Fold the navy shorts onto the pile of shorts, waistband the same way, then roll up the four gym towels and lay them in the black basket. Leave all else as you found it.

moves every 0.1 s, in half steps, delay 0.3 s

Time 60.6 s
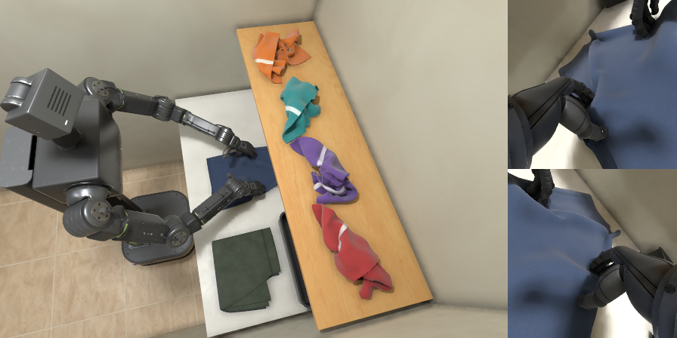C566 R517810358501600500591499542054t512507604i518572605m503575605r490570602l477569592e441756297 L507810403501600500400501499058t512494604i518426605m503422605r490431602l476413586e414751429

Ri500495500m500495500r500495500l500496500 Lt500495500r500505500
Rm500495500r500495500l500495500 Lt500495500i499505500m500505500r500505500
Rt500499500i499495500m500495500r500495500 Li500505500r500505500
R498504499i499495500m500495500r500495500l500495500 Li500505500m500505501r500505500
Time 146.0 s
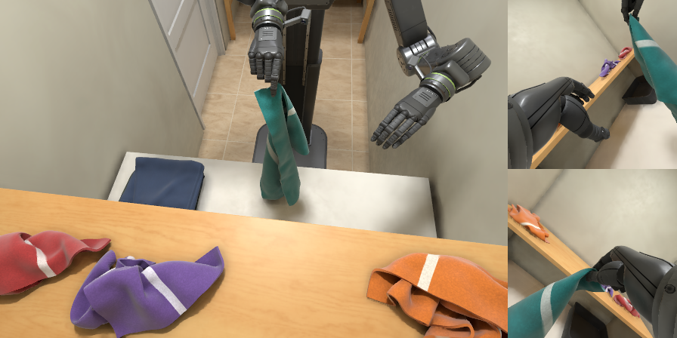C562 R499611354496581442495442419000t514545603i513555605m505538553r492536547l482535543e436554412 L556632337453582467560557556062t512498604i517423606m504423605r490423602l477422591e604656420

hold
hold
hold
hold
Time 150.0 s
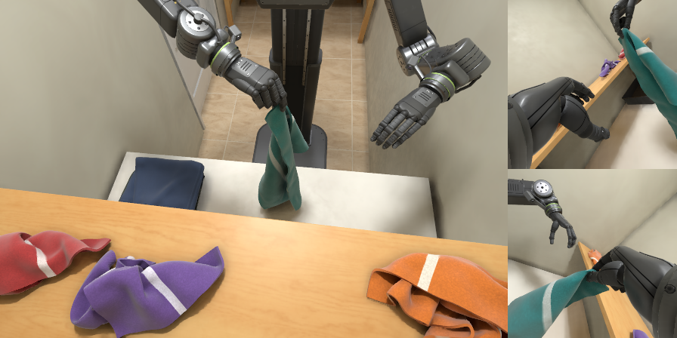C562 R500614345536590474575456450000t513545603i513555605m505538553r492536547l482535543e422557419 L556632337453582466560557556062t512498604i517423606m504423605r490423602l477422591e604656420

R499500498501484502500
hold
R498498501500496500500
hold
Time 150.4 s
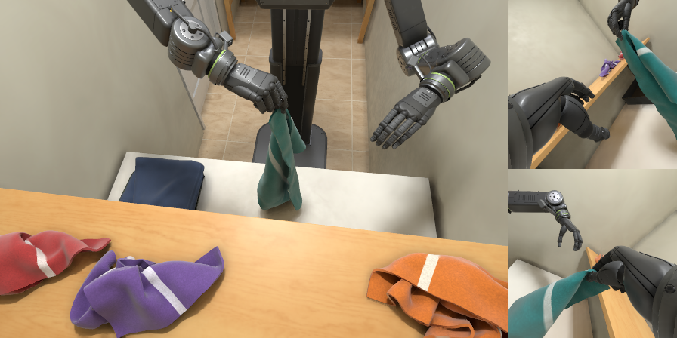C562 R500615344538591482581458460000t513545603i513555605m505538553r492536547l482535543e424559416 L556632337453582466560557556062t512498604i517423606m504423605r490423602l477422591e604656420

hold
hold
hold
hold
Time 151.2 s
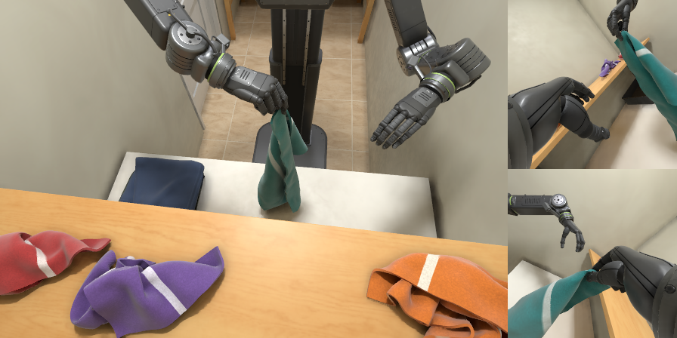C562 R500615343539591483583458463000t513545603i513555605m505538553r492536547l482535543e425560416 L556632337453582467560557556062t512498604i517423606m504423605r490423602l477422591e604656420

hold
hold
hold
hold
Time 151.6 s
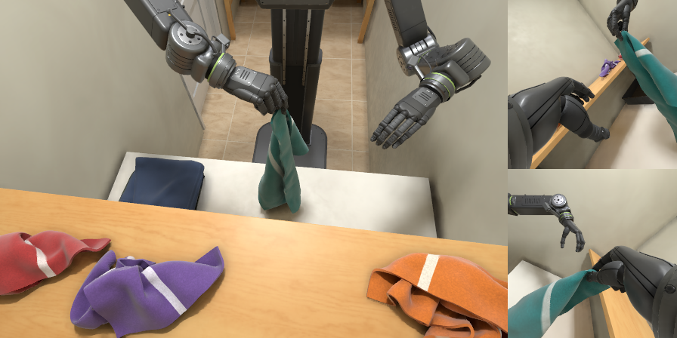C562 R500615343539591483583458463000t513545603i513555605m505538553r492536547l482535543e425560416 L556632337453582467560557556062t512498604i517423606m504423605r490423602l477422591e604656420

hold
hold
hold
hold
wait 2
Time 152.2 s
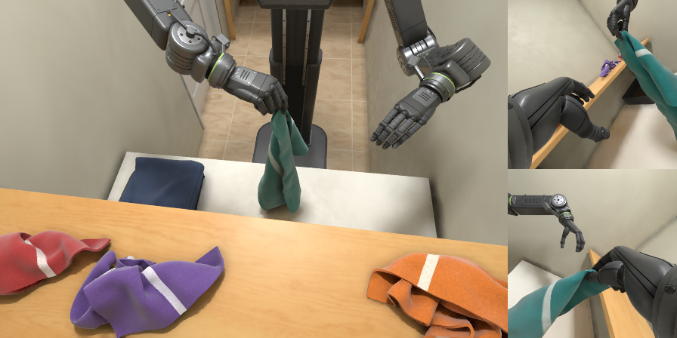C562 R500615343539591483583458463000t513545603i513555605m505538553r492536547l482535543e425560416 L556632337453582467560557556062t512498604i517423606m504423605r490423602l477422591e604656420

hold
hold
hold
hold
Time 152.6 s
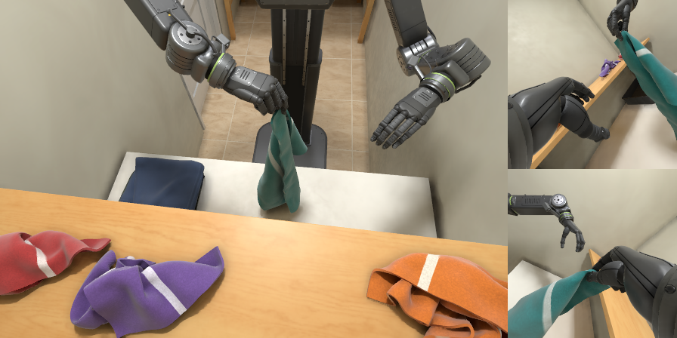C562 R500615343539591483583458463000t513545603i513555605m505538553r492536547l482535543e425560416 L556632337453582467560557556062t512498604i517423606m504423605r490423602l477422591e604656420

hold
hold
hold
hold
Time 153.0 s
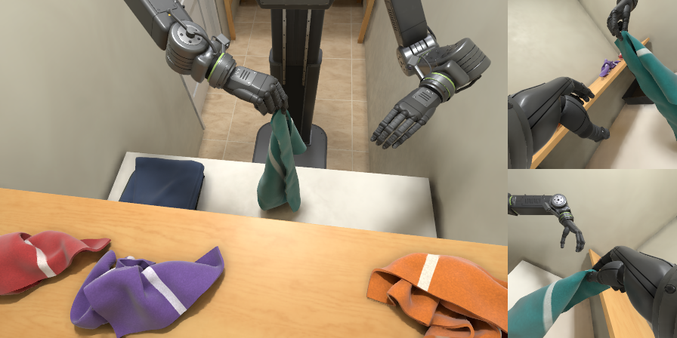C562 R500615343539591483583458463000t513545603i513555605m505538553r492536547l482535543e425560416 L556632337453582467560557556062t512498604i517423606m504423605r490423602l477422591e604656420

hold
hold
hold
hold
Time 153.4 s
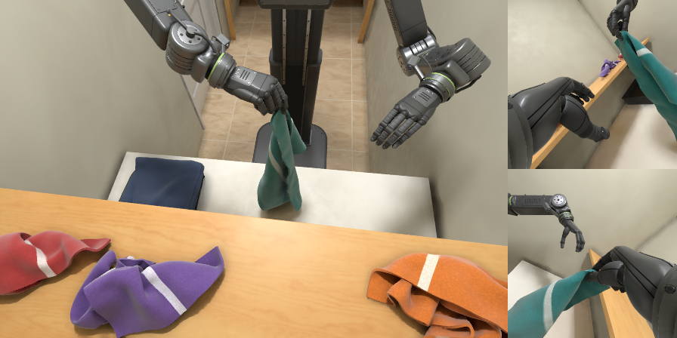C562 R500615343539591483583458463000t513545603i513555605m505538553r492536547l482535543e425560416 L556632337453582467560557556062t512498604i517423606m504423605r490423602l477422591e604656420

hold
L499506506505498504500t500502500i500498500m500498501r500498500l500498499
L497512510512494506500e510498510
L494522512521490511500t500502500e519498515
L492528516526488515500e516500518
L490532517530486517500
L486534518533486517500
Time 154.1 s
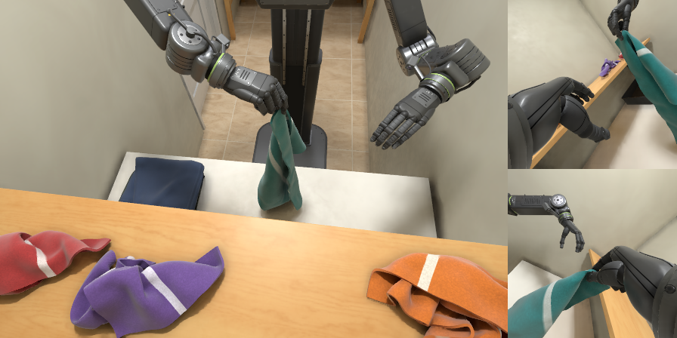C562 R500615343539591483583458463000t513545603i513555605m505538553r492536547l482535543e425560416 L556633337453582468558557558064t512499604i517422606m504421605r490421602l477421590e604656421

L482532516533484517500
L479532516533484517500
L476530515533484517500e494508512
L476528515533484517500e504500509
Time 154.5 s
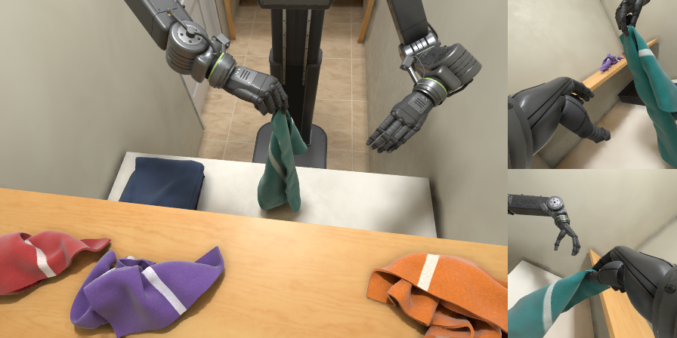C562 R500615343539591483583458463000t513545603i513555605m505538553r492536547l482535543e425560416 L555638340448582478549551571066t512500604i517422606m504421606r490421602l477420590e606657424

L475528514533484517500e503500508
L475528514533486517500e494506505
L473526511532486519500
L472526509532488519500
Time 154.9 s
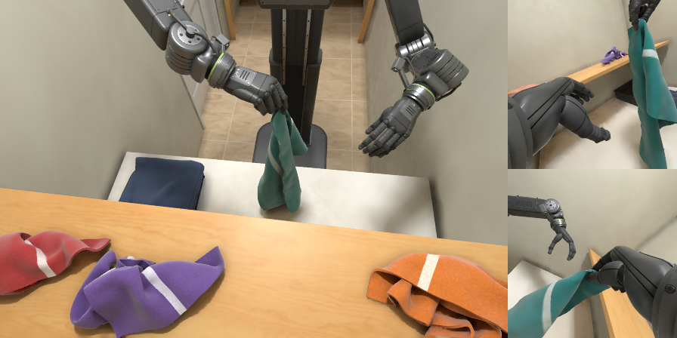C562 R500615343539591483583458463000t513545603i513555605m505538553r492536547l482535543e425560415 L551643342441580488538540583066t512500604i517422606m504421606r490421602l477420590e605658426

L469524509530490523500
L466524508528492527500
L463524508527494529500
L459522509526496531500
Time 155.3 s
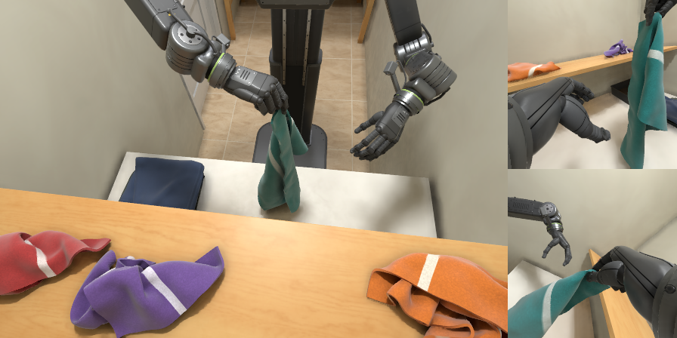C562 R500615343539591483583458463000t513545603i513555605m505538553r492536547l482535543e425560415 L547648344434575498527527592066t512500604i517422606m504421606r490421602l477420590e603660427

L453522508527496532500
L450520507526496531500
L452518506525496529500
L455516504521496524500
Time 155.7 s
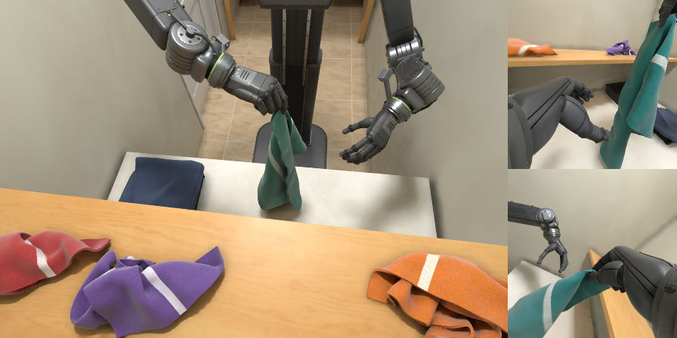C562 R500615343539591483583458463000t513545603i513555605m505538553r492536547l482535543e425560416 L541652345423564506521516597066t512500604i517422606m504421606r490421602l477420590e598663429

L462512503516496521500
L472508503512496516500
L484504505
L492502503
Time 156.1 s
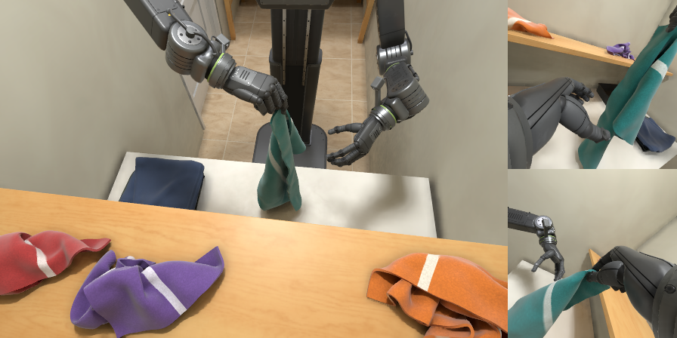C562 R500615343539591483583458463000t513545603i513555605m505538553r492536547l482535543e425560415 L533654346414549513517505598066t512500604i517422606m504421606r490421602l477420590e591666430

L497500502501500502500
hold
hold
hold
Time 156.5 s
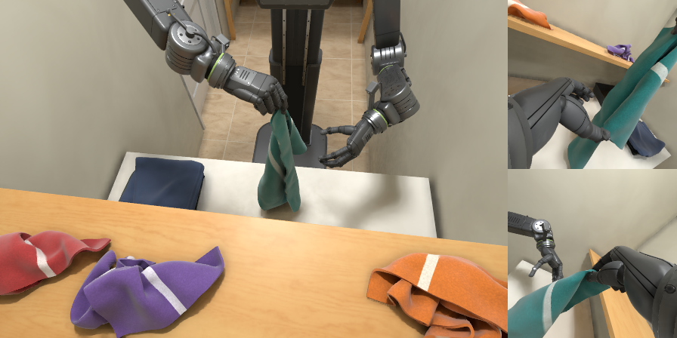C562 R500615343539591483583458463000t513545603i513555605m505538553r492536547l482535543e425560416 L529655346410542514515500599066t512500604i517422606m504421606r490421602l477420590e588667431

hold
hold
L500498503
hold
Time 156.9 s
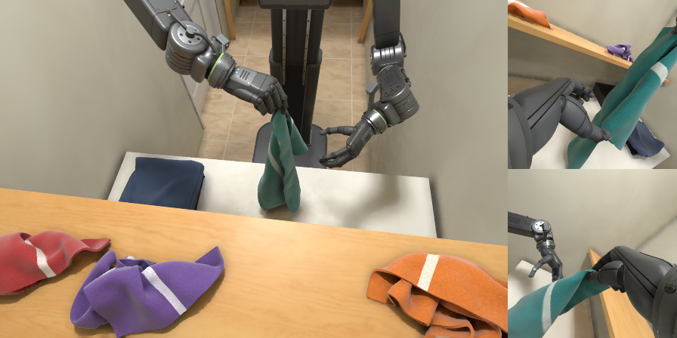C562 R500615343539591483583458463000t513545603i513555605m505538553r492536547l482535543e425560415 L529655346410542514515500599066t512500604i517422606m504421606r490421602l477420590e588667431

hold
L493502508t500495500i500503500m500505500r500504500l500505502
L486508511
L476516515i500503500r500504500
L470522517t500498500i500503500m500502500r500503500
L466524518t500496500i500501500
L460526517t501487499i500505500m500504499
L458524514t500499500i500499500m499500500e484506509
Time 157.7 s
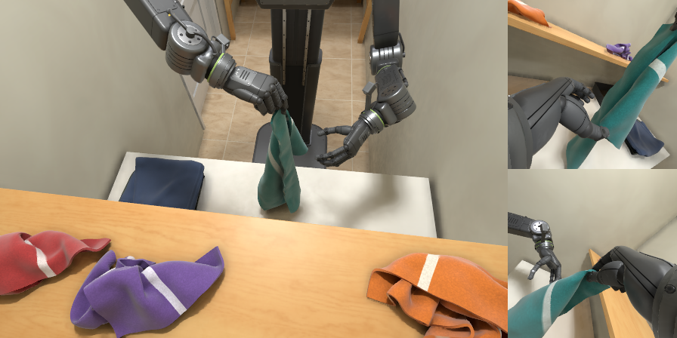C562 R500615343539591483583458463000t513545603i513555605m505538553r492536547l482535543e425560415 L527657347410542514515500599058t512495604i517424606m504426606r490425602l477424591e587667432

L458524511t500504500i500501500e495502504
L460522510m500499500e498500501
L466518508
L473514508t500501500
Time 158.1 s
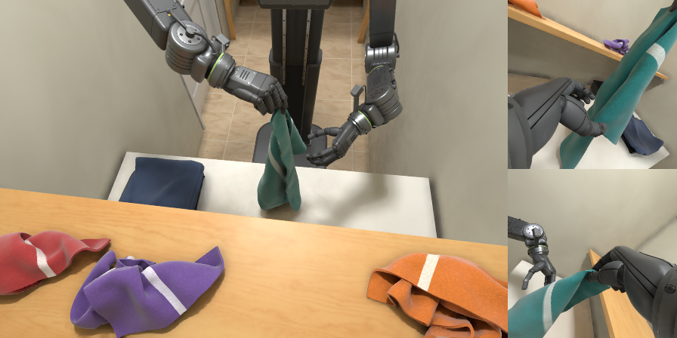C562 R500615343539591483583458463000t513545603i513555605m505538553r492536547l482535543e425560415 L521661350410542514515500599047t513487604i517428606m504428605r490427602l477425592e584669435

L479510506
hold
hold
hold
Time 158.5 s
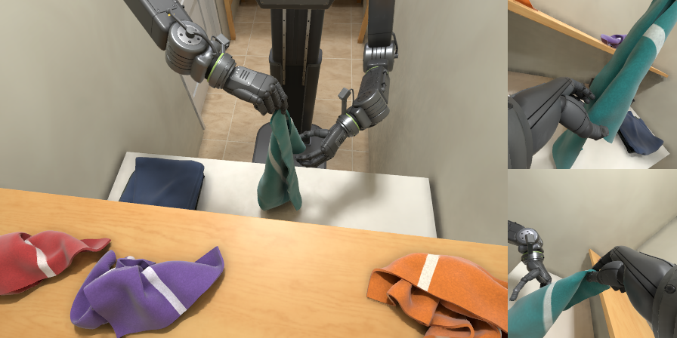C562 R500615343539591483583458463000t513545603i513555605m505538553r492536547l482535543e425560415 L515664351410542514515500599054t513494604i517427606m504427605r490427602l477425592e584669435

L500498503
hold
hold
Lt500498500i500499500m500501500r500501500l500502500
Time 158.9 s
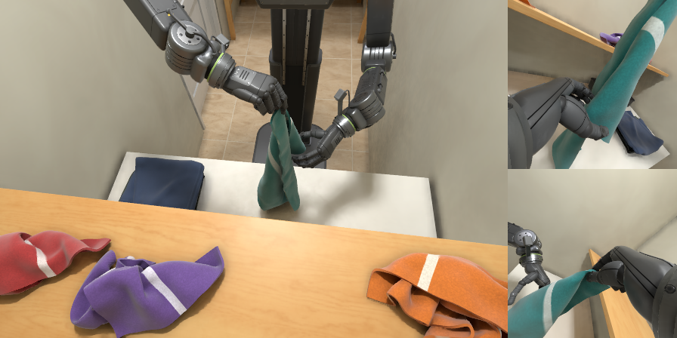C562 R500615343539591483583458463000t513545603i513555605m505538553r492536547l482535543e425560415 L514665351410542514515500599054t512494604i517427606m504427605r490427602l477425592e583669435

Lt500495500i500503500m500505500r500505500l500505500
Lt500495500l500505500
Lt500495500m500505500r500505500l500505500
Lt500495500i501504500m500505500r500505500l500505500
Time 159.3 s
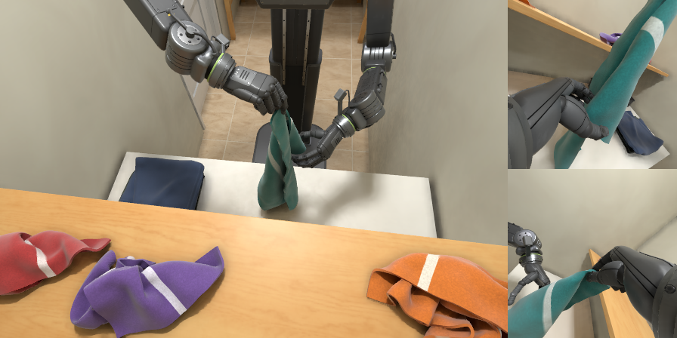C562 R500615343539591483583458463000t513545603i513555605m505538553r492536547l482535543e425560415 L514665351410542514515500599054t513494604i517427606m504427605r490427602l477425592e583669435

Li501504500m500505500r500505500l500505500
Lt500496500i500504500m500505500r500505500l500505500
Lt500496500i500505500m500505500r500505500l500505500
Lt500496500i500505500m500505500r500506500l500505500
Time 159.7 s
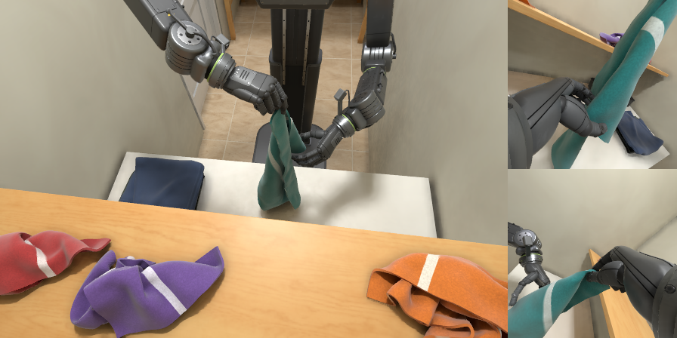C562 R500615343539591483583458463000t513545603i513555605m505538553r492536547l482535543e425560415 L514665351410542514515500599043t513488604i517431606m504434605r490433602l477432592e583669435

Lt500496500i500506500m500505500r500506500l500505500
Lt500496500i500506500m500505500r500506500l500505500
Lt500496500i500506500m500505500r500506500l500505500
Lt500496500i500507500m500505500r500506500l500505500
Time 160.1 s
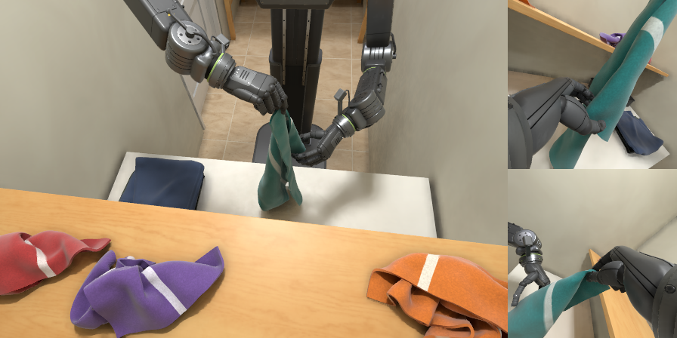C562 R500615343539591483583458463000t513545603i513555605m505538553r492536547l482535543e425560415 L514665351410542514515500599033t513484604i518437606m504440605r490440602l477439592e583669435

Lt500496500i500507500m500505500r500506500l500505500
Lt500495500i500507500m500505500r500506500l500505500
Lt500495500i500507500m500505500r500506500l500505500
Lt500495500i500507500m500505500r500506500l501505500
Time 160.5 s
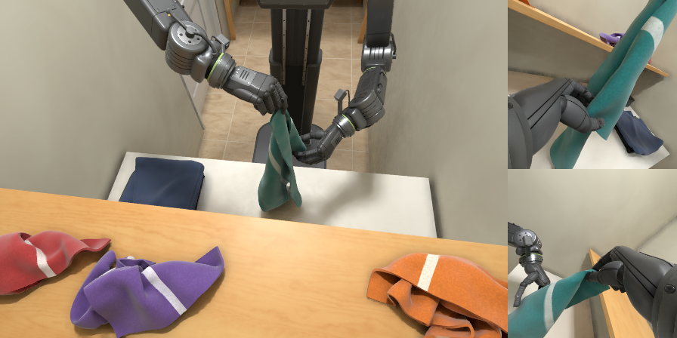C562 R500615343539591483583458463000t513545603i513555605m505538553r492536547l482535543e425560415 L514665351410542514515500599021t513479605i518444606m504446605r490447603l476445592e583669435

Lt500495500i500507499m500505500r500506500l501505500
Lt500495500i500508499m500505500r500506499l500505500
Lt500494500i500507499m500505500r500506499l500505500
Lt500493499m500506499l500505500
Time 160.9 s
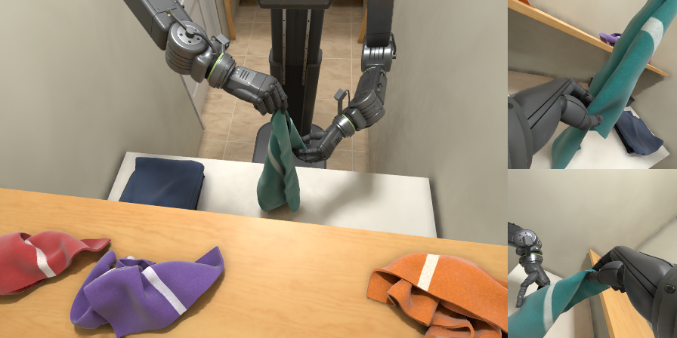C562 R500615343539591483583458463000t513545603i513555605m505538553r492536547l482535543e425560415 L514665351410542514515500599009t513474605i518452606m504452605r490454603l476451592e583669435

Lt500497499i499506498m500506499l500505500
Lt501481494i498509496m500505497
Lt504466484i497517492m501509495
Lt507454472i497524486m501512492
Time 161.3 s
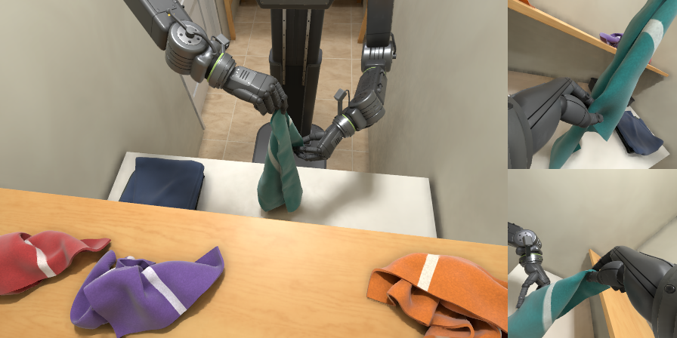C562 R500615343539591483583458463000t513545603i513555605m505538553r492536547l482535543e425560415 L514665351410542514515500599004t513473606i519457606m504457606r489461602l477457592e583669435

Lt507456472i497525486
hold
hold
Li496526485
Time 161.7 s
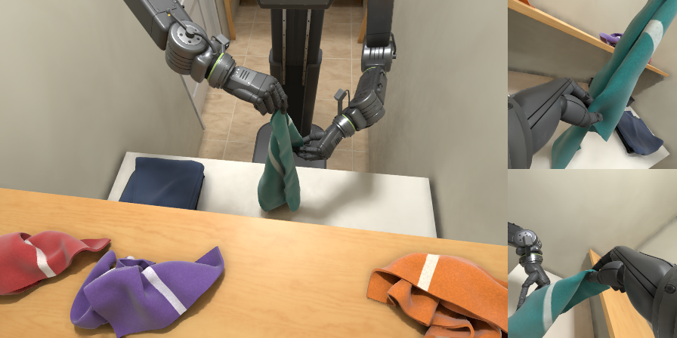C562 R500615343539591483583458463000t513545603i513555605m505538553r492536547l482535543e425560415 L514665351410542514515500599000t513470605i518457606m505457606r490462602l477461592e583669435

Lm501514492
hold
hold
hold
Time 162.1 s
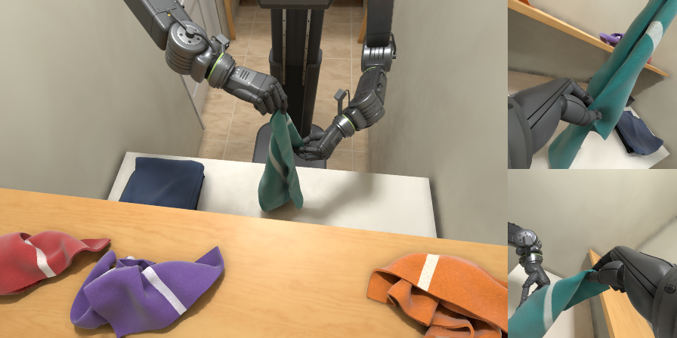C562 R500615343539591483583458463000t513545603i513555605m505538553r492536547l482535543e425560415 L514665351410542514515500599000t513468604i518456606m503458606r490462602l477461592e583669435

hold
hold
hold
hold
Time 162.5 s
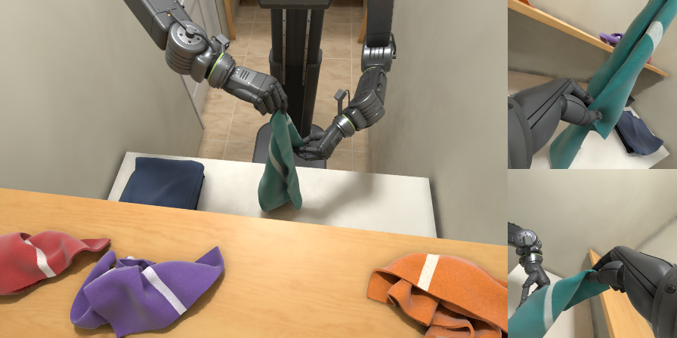C562 R500615343539591483583458463000t513545603i513555605m505538553r492536547l482535543e425560415 L514665351410542514515500599000t513468605i519456606m504458606r490462602l477461592e583669435

hold
hold
hold
hold
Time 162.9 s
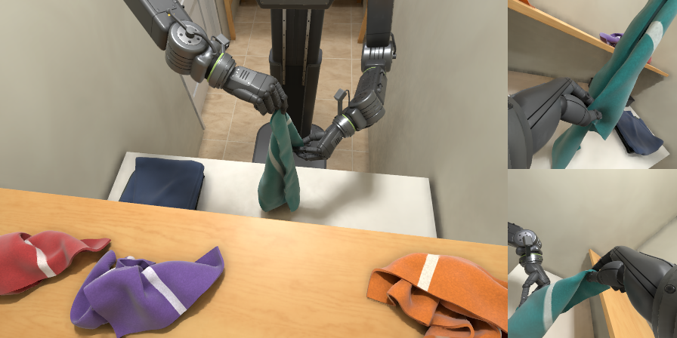C562 R500615343539591483583458463000t513545603i513555605m505538553r492536547l482535543e425560415 L514665351410542514515500599000t513468605i519456606m504458606r490462602l477461592e583669435

hold
hold
hold
hold
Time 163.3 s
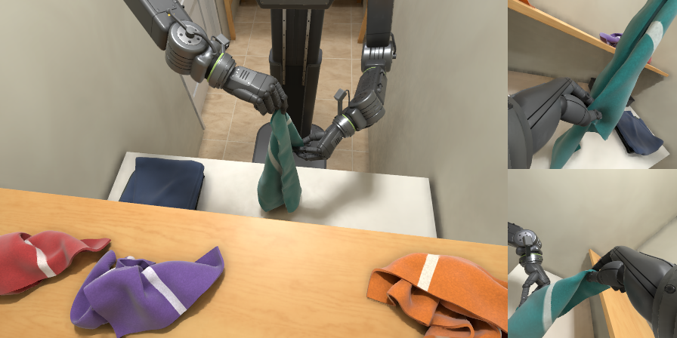C562 R500615343539591483583458463000t513545603i513555605m505538553r492536547l482535543e425560415 L514665351410542514515500599000t513468605i519456606m504458606r490462602l477461592e583669435

hold
hold
hold
hold
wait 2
